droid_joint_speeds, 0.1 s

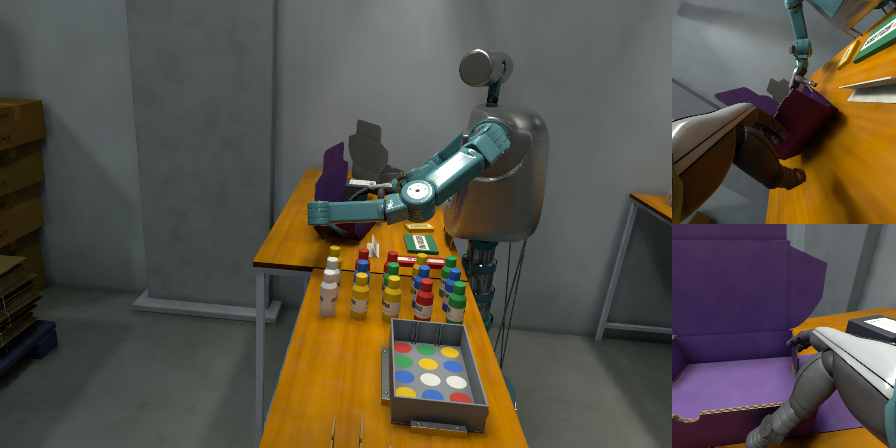R joints 39 32 -77 118 -15 -74 128, 452 -38 54, 40 56 -72, 87 -49 9, 96, tips 16 -28 114, 24 116 118, 3 122 116. L joints 49 45 -40 51 128 -83 -111, 511 302 79, 23 -50 -83, 6 86 -50, 53, tips 15 -13 124, 21 -81 126, 4 -81 125. Torso joints 377. Base. Camera 131 1799 658, 21 -91 -34, -97 -25 6

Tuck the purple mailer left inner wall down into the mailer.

[0.01, 0.00, 0.00, 0.01, 0.01, -0.01, -0.01, 0.00, 0.000, 0.000, 0.000, 0.000, 0.000, 0.000, 0.000, 0.000, 0.000, -0.19, -0.26, 0.18, 0.01, 0.41, 0.07, -0.04, 0.45, 0.000, 0.000, 0.000, 0.000, 0.000, 0.000, 0.000, 0.000, 0.000, -0.004, 0.000, 0.000, 0.00]
